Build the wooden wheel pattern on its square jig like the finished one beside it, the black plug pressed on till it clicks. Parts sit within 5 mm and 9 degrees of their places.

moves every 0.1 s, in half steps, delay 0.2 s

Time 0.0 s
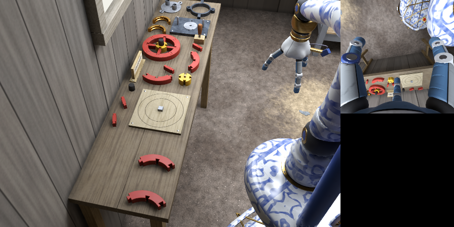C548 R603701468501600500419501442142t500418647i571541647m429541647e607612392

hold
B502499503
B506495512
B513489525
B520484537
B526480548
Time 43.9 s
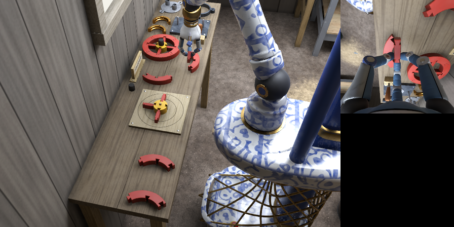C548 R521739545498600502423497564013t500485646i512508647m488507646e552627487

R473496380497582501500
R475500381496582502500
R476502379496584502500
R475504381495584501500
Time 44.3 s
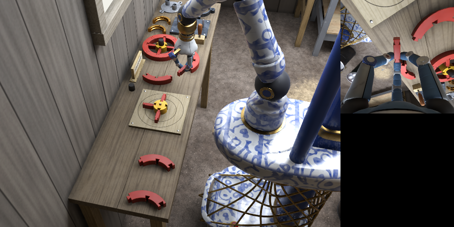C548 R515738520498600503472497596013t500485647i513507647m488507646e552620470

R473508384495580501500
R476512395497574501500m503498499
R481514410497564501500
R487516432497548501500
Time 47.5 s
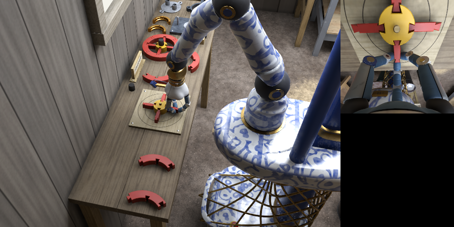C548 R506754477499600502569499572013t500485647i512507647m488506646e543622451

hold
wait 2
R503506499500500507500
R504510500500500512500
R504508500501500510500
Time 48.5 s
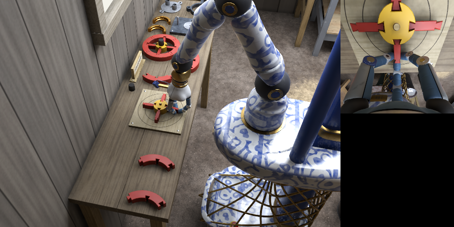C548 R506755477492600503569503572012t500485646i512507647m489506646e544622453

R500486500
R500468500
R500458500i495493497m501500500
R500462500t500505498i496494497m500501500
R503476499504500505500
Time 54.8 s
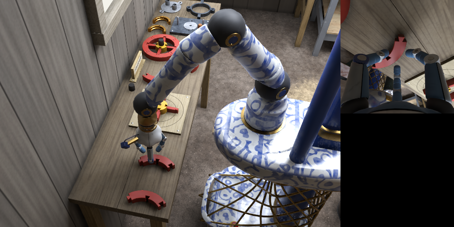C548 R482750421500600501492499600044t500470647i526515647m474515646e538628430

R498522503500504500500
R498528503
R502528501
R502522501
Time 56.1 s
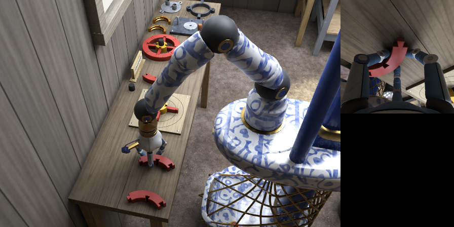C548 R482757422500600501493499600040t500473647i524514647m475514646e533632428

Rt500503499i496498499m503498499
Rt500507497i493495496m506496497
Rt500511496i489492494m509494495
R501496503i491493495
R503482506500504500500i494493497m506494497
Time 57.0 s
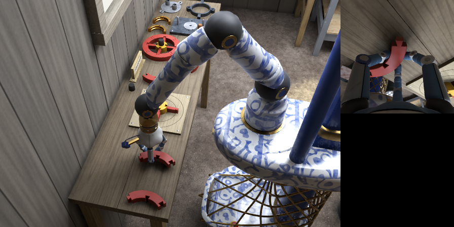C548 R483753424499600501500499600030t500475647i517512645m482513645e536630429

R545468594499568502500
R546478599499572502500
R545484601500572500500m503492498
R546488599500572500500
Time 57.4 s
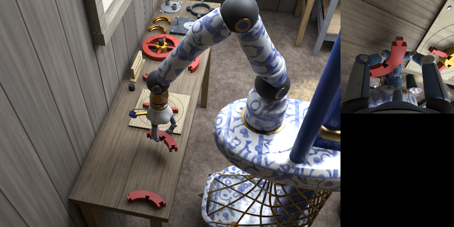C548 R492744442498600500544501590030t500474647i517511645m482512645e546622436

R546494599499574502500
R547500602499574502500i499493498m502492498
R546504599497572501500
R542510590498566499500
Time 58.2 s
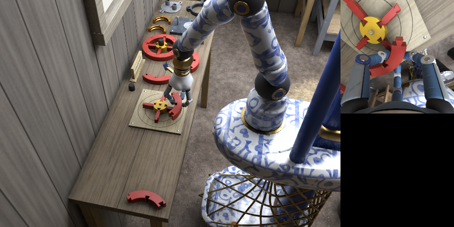C548 R510745481495600499599505513030t500474647i517511645m481511645e552618449

hold
R500500500
hold
hold
R501504498501502498500
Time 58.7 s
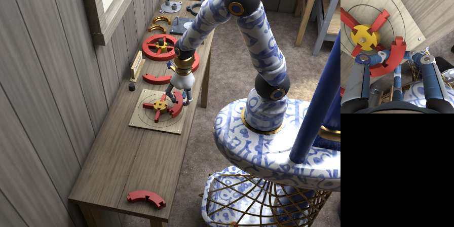C548 R511747483495600500600505508030t500474647i518511645m481511645e549619450

R500510496503504499500
R499514497
R501512498
R502510501
R500506500
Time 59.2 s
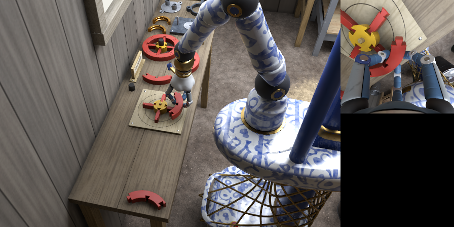C548 R511749482496600501600504506030t500474647i518511645m481511645e548620449

R500504500
hold
hold
hold
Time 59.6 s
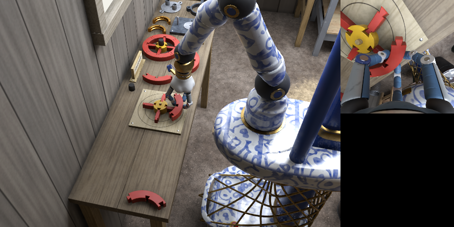C548 R511750482496600501600504506030t500474647i518511645m481511645e546621450

hold
R500506500
R502514501
R502518501499502497500
R501516503
R499510502500500500500
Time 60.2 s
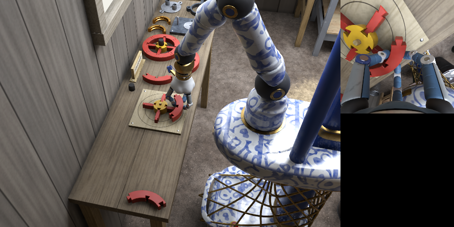C548 R511752482496600501600504507030t500474647i518511645m481511645e545621450

R500506500
hold
hold
hold
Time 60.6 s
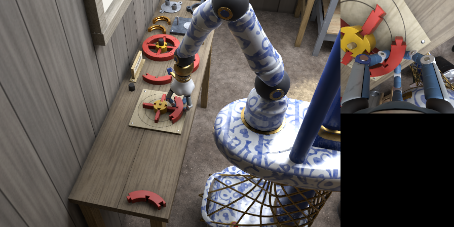C548 R511755483497600501600503506030t500474647i518511645m481511645e542623451

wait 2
Rt500506498i500497499m501496499
Rt500499500i499500500m501500500
R500498500i501500500m499500500
R500494500t500499500i502501500m498501500
R499480502t500499500i503501500m497501500
R502466508500502500500t500498500i503501500m497501500
R508456533500508500500t500497500i503501500m497501500
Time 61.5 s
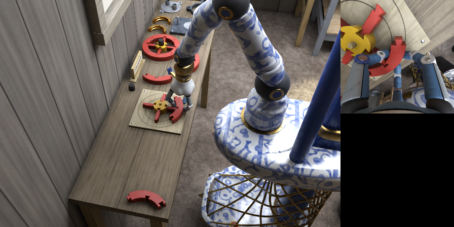C548 R511754483496600501600503506034t500471647i519512645m480513645e543622451

R517456566498516499500
R522466592499522497500t500500499i504502501m497501501
R527476604499526497500i504502501
R528486610499528497500m497501501
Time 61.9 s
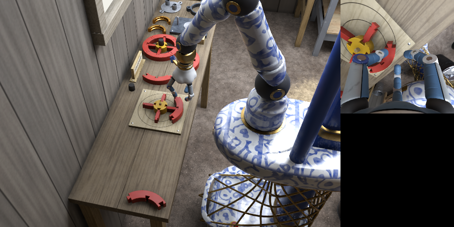C548 R514745492497600500600503498040t500468647i522513646m477514646e548619452

R528494610499528497500
R529498612501526498500
R529502612501526498500
R528508610501528498500i501500500
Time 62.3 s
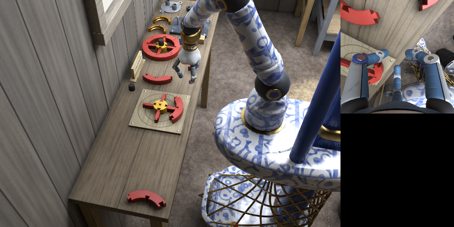C548 R520742515499600500597501478043t500470646i525515646m475515646e544622460

R527514609501528498500
R525522596501524498500
R522528578502518501500
R513526549502512501500
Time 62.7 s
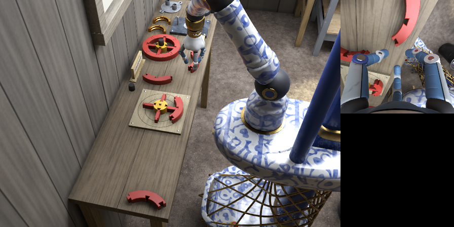C548 R526744539500600500591500459044t500470646i526515646m474515646e537630474

R505520524
R500510507
hold
R500500500
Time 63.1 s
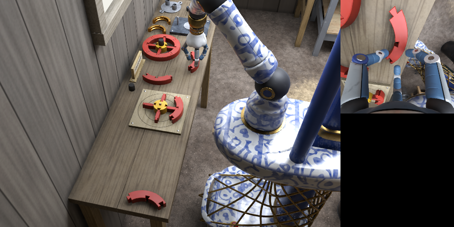C548 R528749548500600500588500452044t500470646i526515646m474515646e533637483

hold
hold
hold
R504510498
R504522498
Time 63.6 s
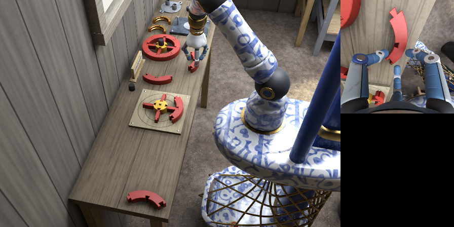C548 R528750548500600500588500452044t500470646i526515646m474515646e533637483

R504528498
R503528499
R501524498
R500516500
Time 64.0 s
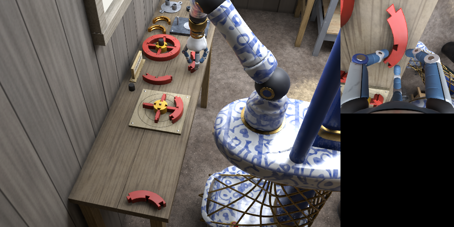C548 R529754547500600500588500453044t500470646i526515646m474515646e533639485

hold
R500502500
R500500500
hold
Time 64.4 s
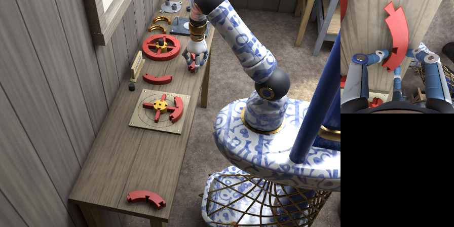C548 R529757547500600500588500453044t500470646i526515646m474515646e532641486

Rt500502500i498499500m502499500
Rt500504500i496498500m504498500
hold
Rt500504500i496498500m504498500
Rt500504500i496498500m504498500
Rt500499500i498499500m504497500
Rt500502499i497498498m503497498
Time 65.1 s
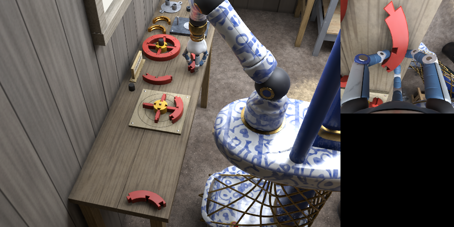C548 R529757547500600500588500453036t500474647i522513647m478513647e532641486

Rt500506498i493495497m507495497
R500498500t500510496i490493495m509494495
R499482495500496500500i492494496
R492464486500488500500t500511497i493493497m506494497
R479450464500468500500t500510497i495492497m503494498
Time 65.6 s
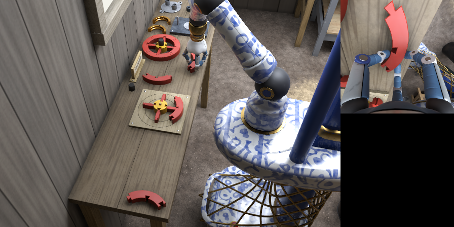C548 R529757547500600500588500453031t500473646i518512646m482512646e532640486

R465446442499446502500i497492498m502493499
R453454421499430502500
R449464409497418501500
R445476405497412501500i498492498m501492498
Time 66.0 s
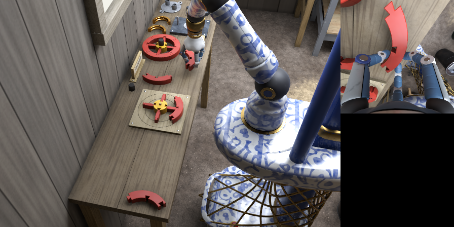C548 R525748540499600500596501474028t500473647i516512645m485511645e536633479

R443484404498410503500
R443494404498412503500
R446500406498414503500
R450506415498422503500i499492498m500493498
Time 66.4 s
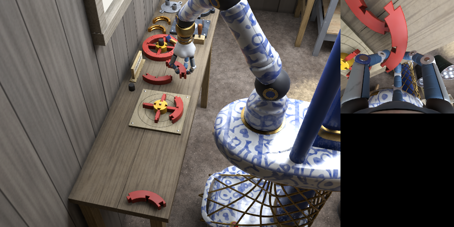C548 R513742521499600499593502536028t500473647i517511645m484511645e542625468

R459512427498434503500
R472516453498458503500
R486516476499478502500m499493499
R496510491499490502500
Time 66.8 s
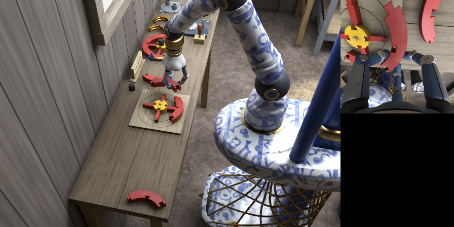C548 R503744502498600497559503581028t500473647i517511645m484510645e543623463

R499502497
hold
hold
Rt500512495
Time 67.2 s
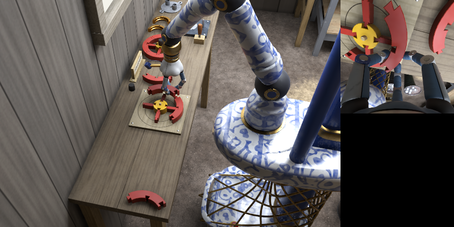C548 R501746499497600496550504587028t500473647i517510645m484510645e542624463

hold
hold
R502506501500500504500
R503514502500500507500
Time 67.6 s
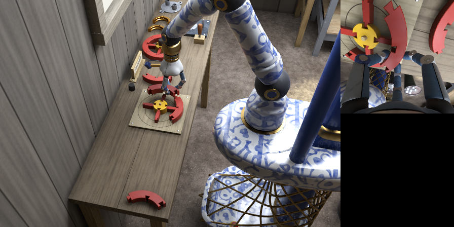C548 R501746499497600496550505587028t500473647i517510645m484510645e542624463

R502516504500502507500
R501516503
R500512500
R500508500
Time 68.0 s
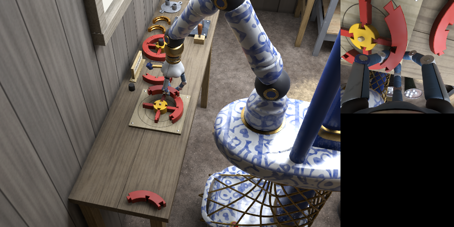C548 R501749500493600496550507586028t500473647i517510645m484510645e542624464

R500504500
hold
hold
hold
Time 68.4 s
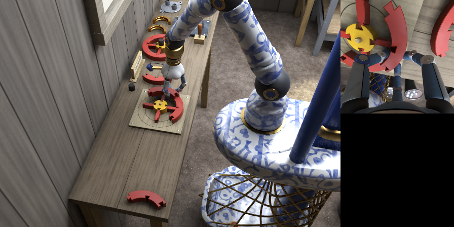C548 R501750500493600496550507586028t500473647i517510645m484510645e541625465

hold
R501508498
R501514498
R500516500
R500514500498500499500
R500512500
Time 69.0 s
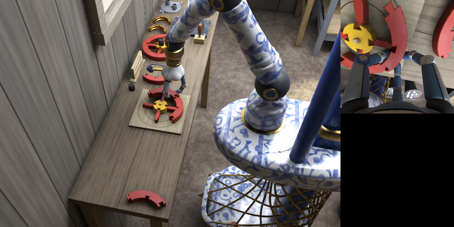C548 R501752499493600496550507586028t500473647i517510645m484510645e540626466

R500508500
hold
hold
hold
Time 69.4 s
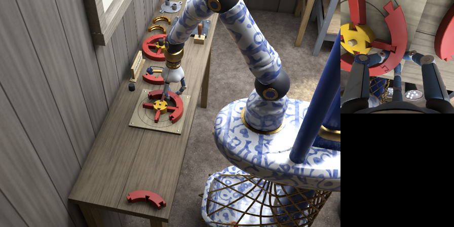C548 R501755499494600496550507586028t500473647i517510645m484510645e539627467

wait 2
Rt500506498i500496500m500497500
R500498500t500501500i499500500m501500500
Rt500499500i501500500m499500500
R500494500t500499500i502501500m498501500
R500480500t500498500i503501500m497501500
R497466505500502500500t500498500i503501500m497501500
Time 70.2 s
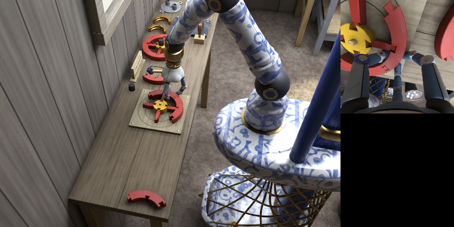C548 R501754499494600496550507586030t500471647i517511645m484511645e539627467

R489458526501510498500t500497500i503501500m497501500
R478458550502520497500t500499499i504502500m495502500
R469472565501528494500t500501499i505502501m495502501
R466488573502532492500m495502501
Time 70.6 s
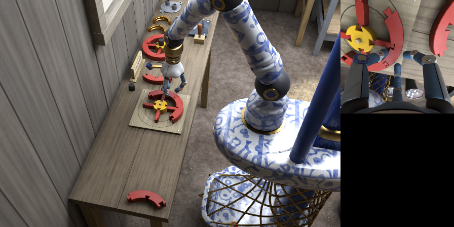C548 R500748502494600496553507585036t500468647i520512645m481512645e541625465

R467508576504532493500t500502500i503501501
R468522570504530493500
R478526545504520498500i502501500
R490522522503508499500
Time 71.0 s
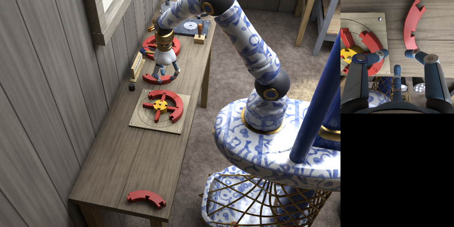C548 R494745517498600499570502571042t500469646i524514646m476514646e534631468

R500512504
Rm499501500
R500500500
R500500500
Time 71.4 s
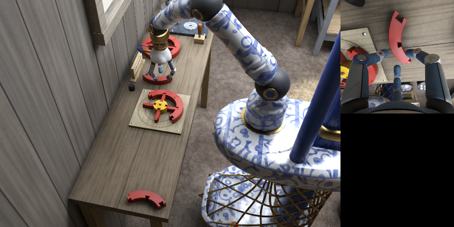C548 R491749523500600500577500564043t500470647i526515646m475514646e528636471

hold
hold
hold
R502510501
R503522502
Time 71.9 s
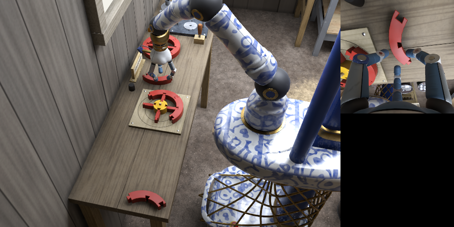C548 R491750523500600500576500564044t500470647i526515646m474515646e528636471

R502528501
R500528500
R500522500
R500516500
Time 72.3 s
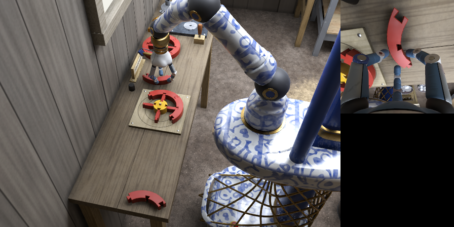C548 R491754523500600500576500565044t500470647i526515646m474515646e527638473

hold
hold
hold
Rt500505500i496498500m503498500
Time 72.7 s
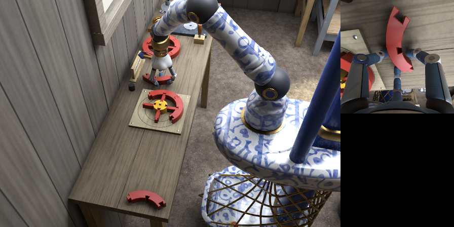C548 R491757523500600500576500565044t500470647i526515646m474515646e525640474

hold
Rt500505500
Rt500505500i496498500m503498500
Rt500500499i501500500m503498500
Rt500499500i501500500
Rt500502499i498498499m501500500
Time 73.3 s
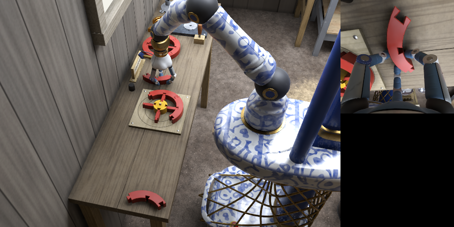C548 R491757523500600500576500565036t500476647i523514647m478513646e525640474

Rt500507499i493496498m504498499
Rm504498498
Rt500505499
R501490498i494495498
R501472494i493494497
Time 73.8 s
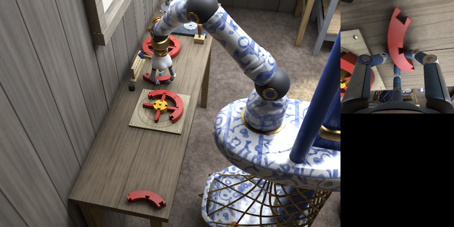C548 R491757523500600500576500565032t500478646i523514647m479511646e525640474

R501454475m503500499
R500442449502502501500
R502442427503504499500t500504498i492494497m504500499
R503452409501504498500t500505498i491493496m505500499
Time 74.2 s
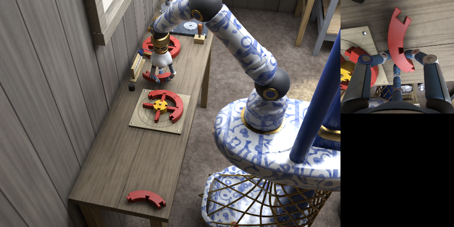C548 R491750520500600500576500564032t500478646i523514647m480511645e528636471

R502466399501504498500
R502476394502504501500i492493497m505501499
R502484394502504501500
R503490393501504498500
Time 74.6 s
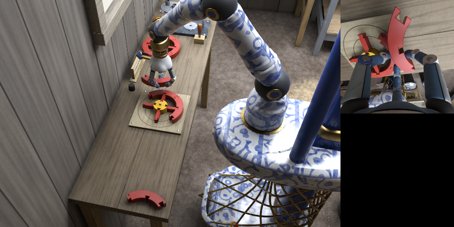C548 R491741500500600502578499562031t500478646i523514647m480511645e536627458

R501496392501504498500
R500504393501504498500
R502512399502504501500
R502520410502504501500
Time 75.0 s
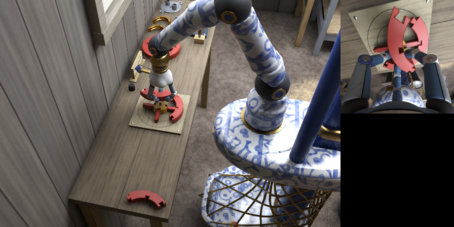C548 R492740477499600504580498560031t500479646i524514647m481511645e543622446

R502524434
R501524463
R501516487
hold
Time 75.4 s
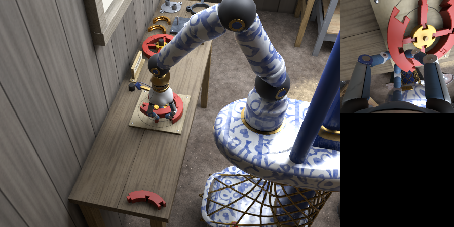C548 R492744461499600505582498558031t500479646i524514647m481511645e545622438

R500502500
Ri491494496m503501499
hold
hold
